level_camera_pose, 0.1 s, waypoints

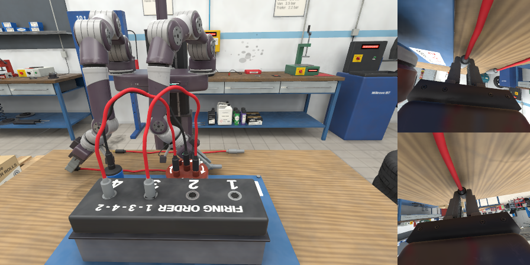R -465 391 593, -69 72 1, -2 -1 -100, 16. L 23 389 593, 70 71 -1, 0 1 100, 19. Base. Camera 425, -1 41 91, 100 1 0
R384598398431572501498499400016 L506597398570571499500501600019 B500500500

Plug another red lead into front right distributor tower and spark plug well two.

R385595399430572501498499400000 L507594398571570500502498600000 B500499500
